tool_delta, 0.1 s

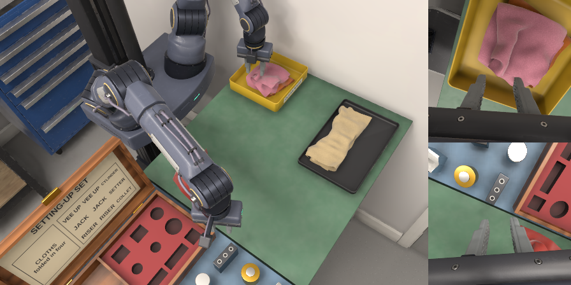R -78 909 351, 0 100 0, -99 0 15, 30. L 41 999 959, 0 100 0, 94 0 -35, 40. Camera 1091, -9 83 55, 99 10 0

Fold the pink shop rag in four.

R500500500 L501500502497499502500
